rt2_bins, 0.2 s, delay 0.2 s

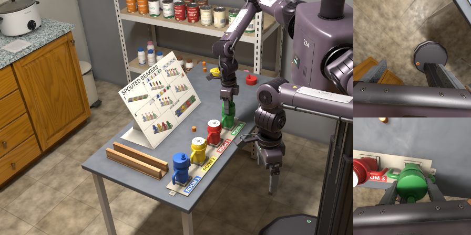R 313 -328 116, 0 0 -100, -46 -89 0, 58. L 342 311 299, 0 0 -100, 0 -100 0, 110. Base. Camera 657 1202 1183, -6 -81 -58, -99 12 -8

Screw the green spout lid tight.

0 128 128 128 128 128 128 86 128 128 128 128 128 128 0 128 128 128
